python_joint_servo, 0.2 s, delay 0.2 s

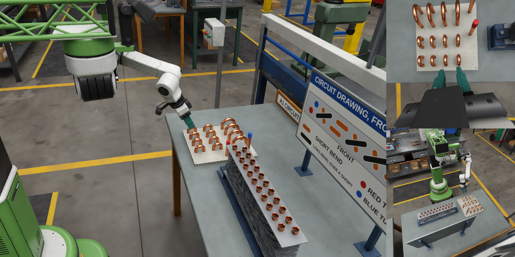R joints -97 89 108 125 -59 -57 -46, 675 210 145, 44 6 -90, 15 -99 0, 29. Torso joints 485. Base. Camera 426 -890 856, 20 81 -55, 97 -22 2
arm.servo_j([-1.700, 1.546, 1.882, 2.188, -1.038, -0.987, -0.798])
arm.gripper.move(0.029)
torso.move(0.485)
base.move(0.000, 0.000, 0.000)

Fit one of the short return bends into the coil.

arm.servo_j([-1.615, 1.439, 1.966, 2.094, -0.937, -0.907, -0.695])
